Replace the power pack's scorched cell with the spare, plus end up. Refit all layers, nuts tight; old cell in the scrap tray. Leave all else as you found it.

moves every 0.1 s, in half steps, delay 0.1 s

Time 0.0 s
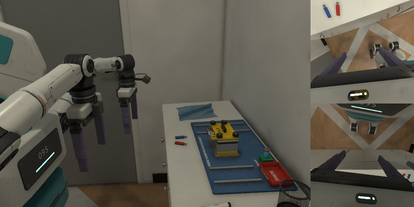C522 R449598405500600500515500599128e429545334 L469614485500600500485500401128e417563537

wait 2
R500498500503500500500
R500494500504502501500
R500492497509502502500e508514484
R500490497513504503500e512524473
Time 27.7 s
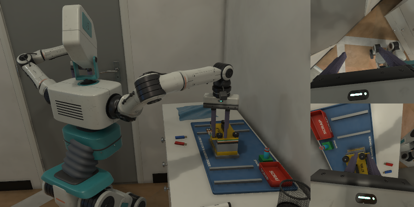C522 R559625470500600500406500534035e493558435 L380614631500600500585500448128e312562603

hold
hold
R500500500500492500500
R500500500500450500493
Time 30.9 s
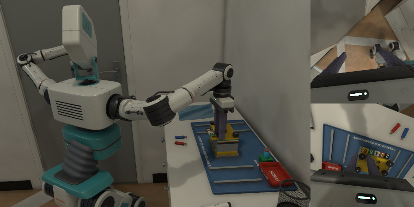C522 R559625471499600500486500599034e499575429 L380614631500600500585500448128e312563603

hold
R500500500500550500500
R500500500500600500500
R500498500498616499500
R500500500498616499500
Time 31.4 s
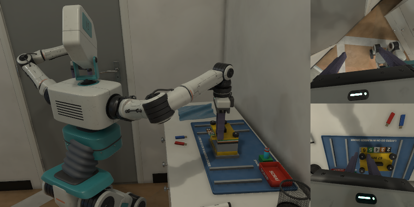C522 R559625470499600500524500597034e498572430 L380614631500600500585500448128e312563603

R500500500501616498500
R500500500501618498500
R500500500500618500500
R500500500500616500500
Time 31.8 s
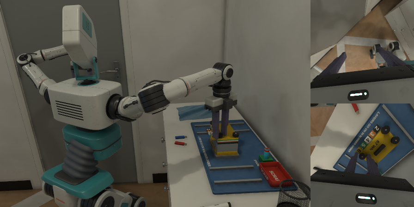C522 R559625470500600500591500542034e495564432 L380614631500600500585500448128e312563603

R500500500501616498500e492484506
R500500500501616498500e499508494
R500500500500616500500e500504497
R500500500500616500500e500500500
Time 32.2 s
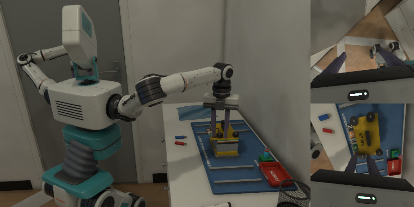C522 R559625470500600500589500455034e494561433 L380614631500600500585500448128e312563603

R499498502498616499500e501504498
R500500500500616500500e499498502
R500500500500616500500e500500500
R500500500500618500500e500498500
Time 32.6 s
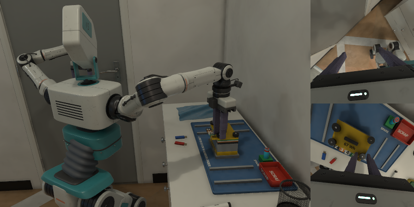C522 R559625470500600500521500402034e494560434 L380614631500600500585500448128e312563603

R500500500500618500500e499496502
R500500500500616500500e501504498
R500500500498616499500e499498502
R500500500500616500500e500496503
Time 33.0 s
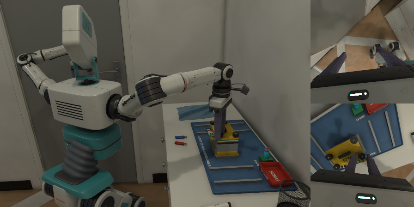C522 R559625470500600500436500423034e493561433 L380615631500600500585500448128e312563603

R500500500500616500500e504504498
R500500500500614500500e503502500
R500500500500598500500e504506498
R500500500500574500484
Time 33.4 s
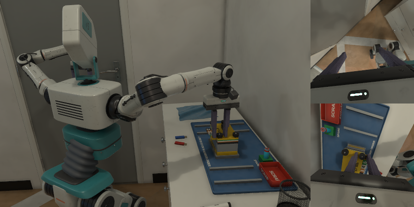C522 R559625470500600500400500501034e493560433 L380614631500600500585500448128e312563603

R500500500500540500500e500498503
R500500500500514500500
R500500500500502500500
R500500500
